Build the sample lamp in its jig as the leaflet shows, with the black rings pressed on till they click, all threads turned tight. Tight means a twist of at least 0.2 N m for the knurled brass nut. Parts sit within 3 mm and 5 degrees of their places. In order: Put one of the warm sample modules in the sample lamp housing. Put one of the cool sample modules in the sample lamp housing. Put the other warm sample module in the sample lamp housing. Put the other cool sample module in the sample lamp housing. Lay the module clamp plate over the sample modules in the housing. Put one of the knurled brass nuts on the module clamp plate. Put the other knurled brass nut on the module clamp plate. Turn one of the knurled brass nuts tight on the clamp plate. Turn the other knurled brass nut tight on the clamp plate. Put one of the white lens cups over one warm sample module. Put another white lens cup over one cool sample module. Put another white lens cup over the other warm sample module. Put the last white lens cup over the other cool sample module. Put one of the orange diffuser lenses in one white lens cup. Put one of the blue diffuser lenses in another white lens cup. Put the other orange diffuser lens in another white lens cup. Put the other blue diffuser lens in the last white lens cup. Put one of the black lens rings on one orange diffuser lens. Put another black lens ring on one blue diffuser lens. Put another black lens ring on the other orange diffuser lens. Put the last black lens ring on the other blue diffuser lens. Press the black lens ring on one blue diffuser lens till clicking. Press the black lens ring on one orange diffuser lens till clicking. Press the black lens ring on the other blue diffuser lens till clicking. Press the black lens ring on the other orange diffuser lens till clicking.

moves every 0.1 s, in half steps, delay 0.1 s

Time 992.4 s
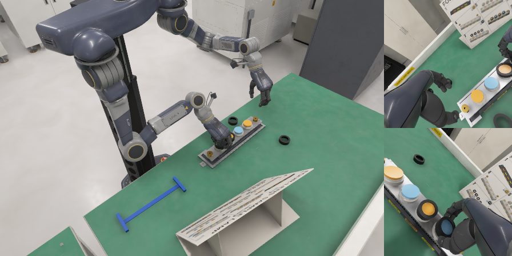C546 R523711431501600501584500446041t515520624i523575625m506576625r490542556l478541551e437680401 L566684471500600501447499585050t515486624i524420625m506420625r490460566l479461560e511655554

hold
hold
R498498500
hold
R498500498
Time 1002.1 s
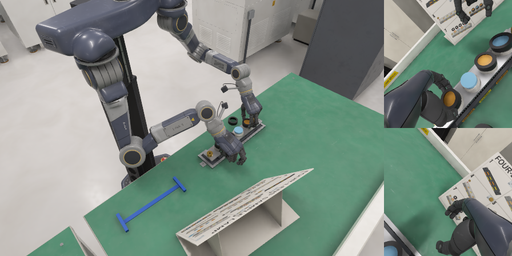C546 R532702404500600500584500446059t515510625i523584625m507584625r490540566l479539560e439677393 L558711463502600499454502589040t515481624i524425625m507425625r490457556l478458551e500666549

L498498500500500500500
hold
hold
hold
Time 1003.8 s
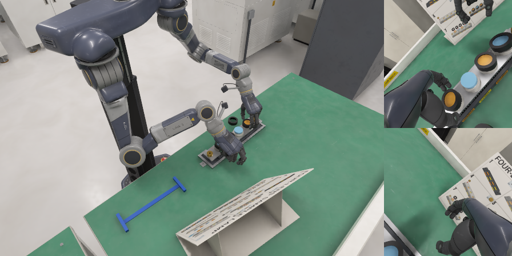C546 R532702404500600500584500446059t515510625i523584625m507584625r490540566l479539560e439677393 L558710463501600499454502589057t515489624i524417625m507417625r490459564l479461556e501666549

L492462506500516500500l500500502
L486464512500528502500l500500501
L479474521500534502500
L473486529500536500500t501501500
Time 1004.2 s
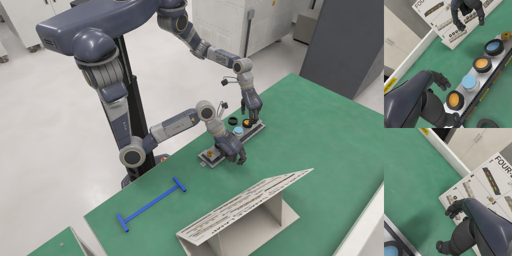C546 R532702404500600500584500446059t515510625i523584625m507584625r490540566l479539560e439677393 L556703465501600500468501595058t514490624i523416625m507416625r490460566l478461559e504661553

L469496533500534500500
L467504531500534502500
L471516529500534502500
L475524527500534500500
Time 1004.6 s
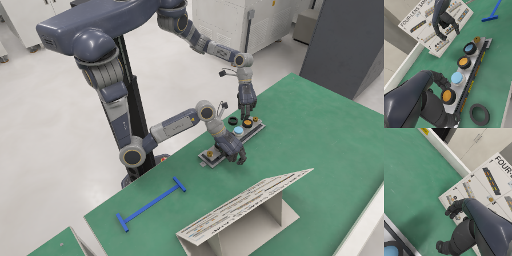C546 R532701404500600500584500446059t515510625i523584625m507584625r490540566l479539560e439677393 L550703472500600499495501600059t515490624i523416625m507416625r490460566l478461559e502658558

L475528525502534500500
L477530523502534502500e510490506
L481532519500534502500
L484530514500528500500
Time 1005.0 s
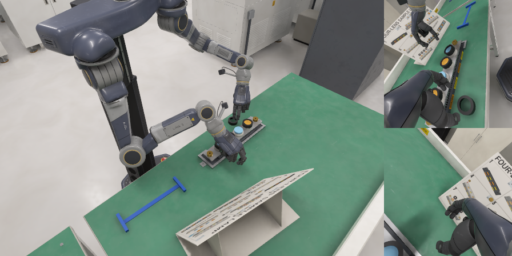C546 R532702404500600500584500446059t515510625i523584625m507584625r490540566l479539560e439677393 L545710478500600500521500598059t515490624i523416625m507416625r490460566l478461559e503657559

L490518508500516500500
hold
hold
L498500498
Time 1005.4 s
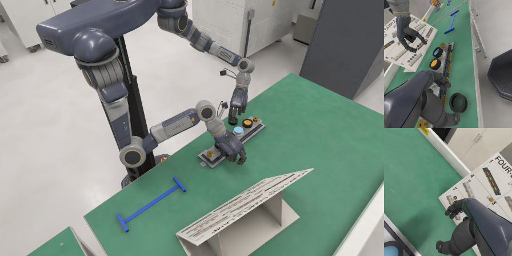C546 R532701404500600500584500446059t515510625i523584625m507584625r490540566l479539560e439677393 L543713479499600499531501595059t515490624i523416625m507416625r490460566l478461559e503657559

L498512498502500500500
L498524500
L498530500
L498532500500500498500t500497500i500503500m499503500
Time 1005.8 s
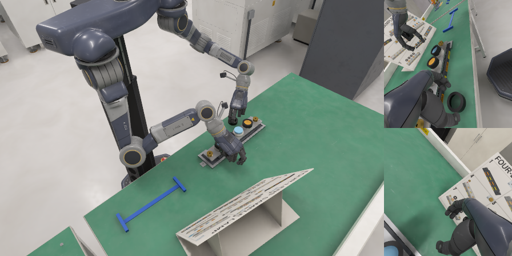C546 R532702404500600500584500446059t515510625i523584625m507584625r490540566l479539560e439677393 L543718479499600500531500595059t515490624i523416625m507416625r490460566l478461559e503658558

L496528500t500492500
L498522500t500498500m500502500
Lt500491499i500504499m500504499
L498502500t500502500i501500500m501500500
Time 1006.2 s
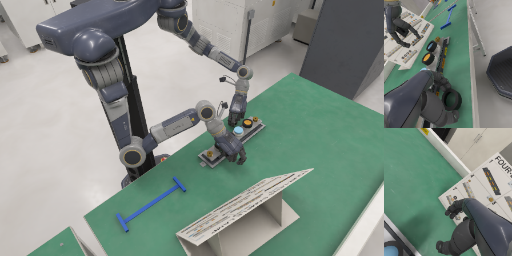C546 R532702404500600500584500446059t515510625i523584625m507584625r490540566l479539560e439677393 L543723479500600500531500595050t515485624i523420625m506419625r490460566l478461559e502660556

Li500499500m500499500
Lt500497500i500504500m500504500
Lt500496500i500505500m500505500
Lt500495500i500505500
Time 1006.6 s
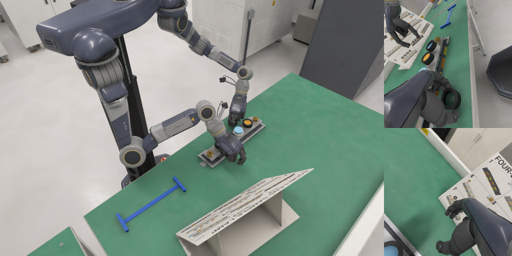C546 R532702404500600500584500446059t515510625i523584625m507584625r490540566l479539560e439677393 L543723479500600500531500595045t515483624i524423625m506423625r490460566l478461559e502660556

Lt499500500i500499500m500499500
Lt500487498i499505499m500505499r500500499l500499499
Lt502475494i499511498m499511497r500500497l501499498
Lt503466490i499517497m499517495l501499497
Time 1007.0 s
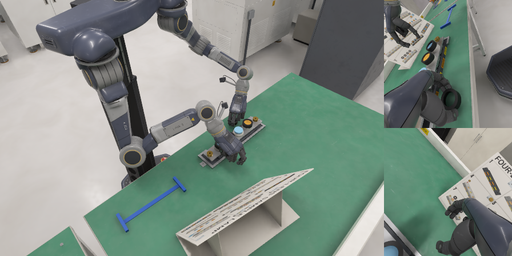C546 R532702404500600500584500446059t515510625i523584625m507584625r490540566l479539560e439677393 L543723479500600500531500595042t515481624i523424625m506423625r490460564l478461558e502660556

Lt503468490r500500497
Lt503468490i498518496m500518495r500500497l501500498
Lt503467490l500500498
Lr500500497l500500498
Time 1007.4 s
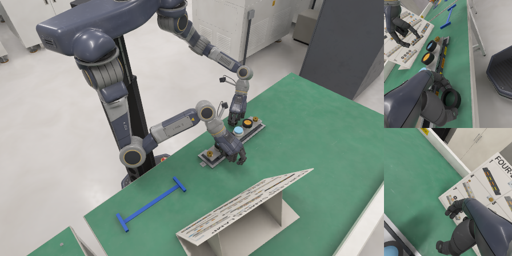C546 R532702404500600500584500446059t515510625i523584625m507584625r490540566l479539560e439677393 L543723479500600500531500595041t515480624i524425625m506424625r490460561l479460555e502660556

hold
Lr500499497l500499498
L498490498
L498472498502498500500
L498452498500492500500r500499498l500499498e504484514
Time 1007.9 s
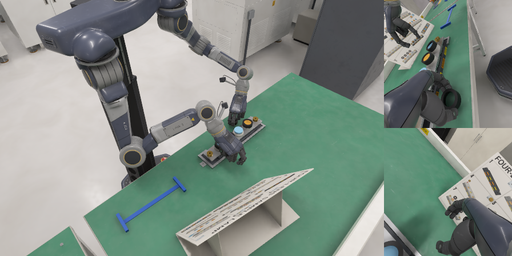C546 R532702404500600500584500446059t515510625i523584625m507584625r490540566l479539560e439677393 L543721479500600501531500595041t515480624i524425625m506424625r490459558l478459553e502659557

L498438496500482500500e496484518
L500432484500474500500e498488512
L501430464500470500500r499498499
L502440444500468500500
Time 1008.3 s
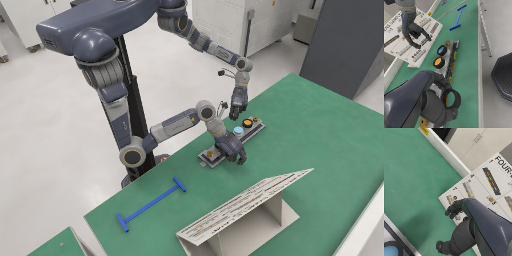C546 R532701404500600500584500446059t515510625i523584625m507584625r490540566l479539560e439677393 L544708476500600501516499599041t515480624i524425625m506424625r490458556l478458551e502656560

L504456428500468498500
L506474424500468498500
L506490426500470500500
L502502438498476500500
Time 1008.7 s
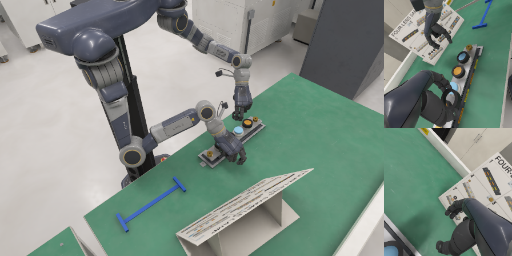C546 R532702404500600500584500446059t515510625i523584625m507584625r490540566l479539560e439677393 L545699461500600501492499600041t515480624i524425625m506424625r490457556l478458551e509659552

L501514456500480500500
L499514474500486498500
L498506490
L498500498
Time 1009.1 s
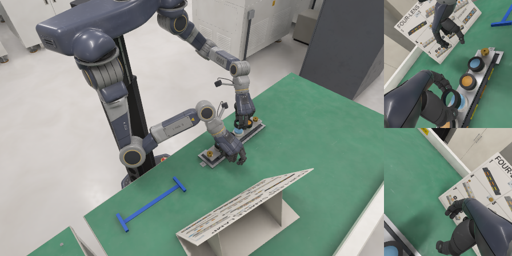C546 R532702404500600500584500446059t515510625i523584625m507584625r490540566l479539560e439677393 L546702452500600501479499598041t515480624i524425625m506424625r490457556l478458551e510662547

hold
hold
hold
L496506500500500498500
L496514500498500496500
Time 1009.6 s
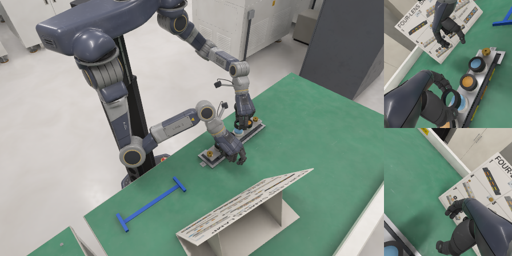C546 R532702404500600500584500446059t515510625i523584625m507584625r490540566l479539560e439677393 L546702452501600501479499598041t515480624i524425625m506424625r490457556l478458551e510662547

L496520500
L498522502
L498520500e500500500
L498518500
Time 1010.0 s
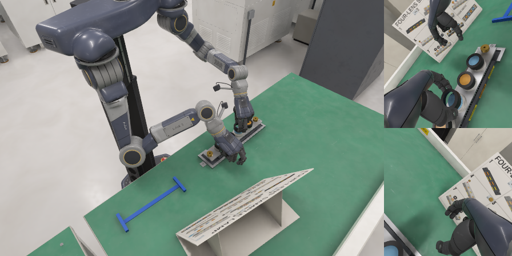C546 R532702404500600500584500446059t515510625i523584625m507584625r490540566l479539560e439677393 L546707452502600500479500598041t515480624i524425625m506424625r490457556l478458551e508663547

L498514500t504466489
L498508500
L498504500
hold
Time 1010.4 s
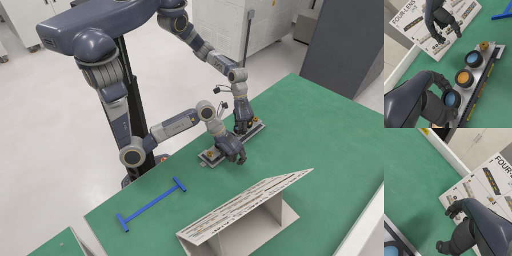C546 R532702404500600500584500446059t515510625i523584625m507584625r490540566l479539560e439677393 L546710452502600500479500598041t516480624i524425625m506424625r490457556l478458551e507664547

hold
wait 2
L498502502
L496506502
L496506502
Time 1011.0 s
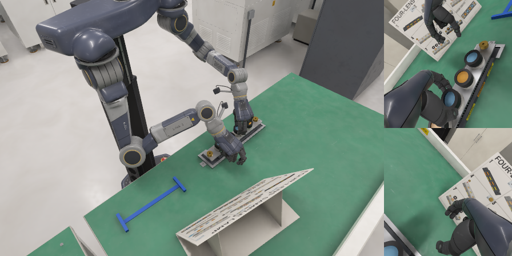C546 R532702404500600500584500446059t515510625i523584625m507584625r490540566l479539560e439677393 L546710452502600500479501598041t516480624i524425625m506424625r490457556l478458551e507664547

L498506500
L498506500
hold
hold
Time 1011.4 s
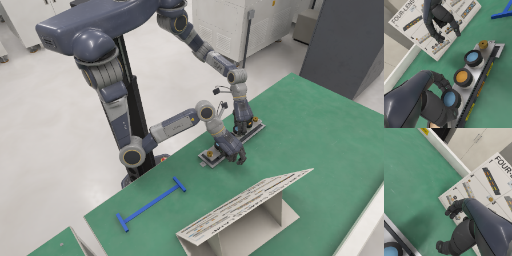C546 R531701404500600500584500446059t515510625i523584625m507584625r490540566l479539560e439677393 L546711452502600499479501598041t516480624i524425625m506424625r490457556l478458551e506664547

L498500500500500500500
hold
L498500500
hold
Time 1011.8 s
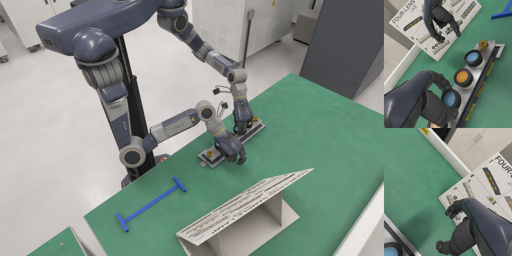C546 R532702404500600500584500446059t515510625i523584625m507584625r490540566l479539560e439677393 L546711452502600499479501598041t516480624i524425625m506424625r490457556l478458551e506664547

L498498500500500500500
hold
L498500500
hold
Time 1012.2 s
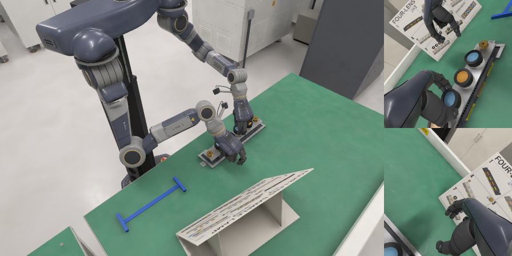C546 R532702404500600500584500446059t515510625i523584625m507584625r490540566l479539560e439677393 L546711452502600499479501598041t516480624i524425625m506424625r490457556l478458551e506664547

Lt501476494i499512498m499512497
Lt500493499i500503500m500504499
Lt500501500i500499500m500499500
Lt500502500i500498500m500498500
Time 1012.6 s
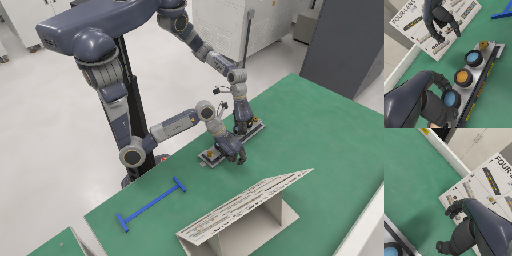C546 R532702404500600500584500446059t515510625i523584625m507584625r490540566l479539560e439677393 L546711452502600499479501598043t516482624i524424625m506423625r490457556l478458551e506664547

Lt500503500i500497500m500497500
Lt500504500i500496500m500496500
Lt500506500i500495500m500495500r500501502l500501501
Lt499503500i500498500m500498500r500502506l501502505
